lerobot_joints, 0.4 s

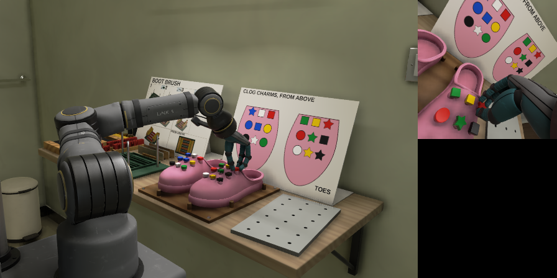R joints -75 83 -100 104 90 63 -16, 546 101 94, 0 0 -100, 96 -27 0, 10, tips 12 27 104, 20 49 106, 6 50 105. Torso joints 530. Base. Camera -238 -530 420, 71 67 -24, 69 -72 3
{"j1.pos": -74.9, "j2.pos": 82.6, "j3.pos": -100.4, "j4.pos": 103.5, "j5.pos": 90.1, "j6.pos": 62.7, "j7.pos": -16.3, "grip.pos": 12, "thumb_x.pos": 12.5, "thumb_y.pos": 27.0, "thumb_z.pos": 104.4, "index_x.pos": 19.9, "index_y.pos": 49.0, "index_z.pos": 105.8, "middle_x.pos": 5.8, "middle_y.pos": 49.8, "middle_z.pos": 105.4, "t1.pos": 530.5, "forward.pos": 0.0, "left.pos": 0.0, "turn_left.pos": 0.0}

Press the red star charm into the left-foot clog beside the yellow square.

{"j1.pos": -75.1, "j2.pos": 82.9, "j3.pos": -99.7, "j4.pos": 104.0, "j5.pos": 90.7, "j6.pos": 62.1, "j7.pos": -16.5, "grip.pos": 0, "thumb_x.pos": 16.0, "thumb_y.pos": 50.0, "thumb_z.pos": 94.9, "index_x.pos": 17.9, "index_y.pos": 37.3, "index_z.pos": 100.7, "middle_x.pos": 4.7, "middle_y.pos": 39.1, "middle_z.pos": 99.3, "t1.pos": 530.4, "forward.pos": 0.0, "left.pos": -0.1, "turn_left.pos": 0.0}
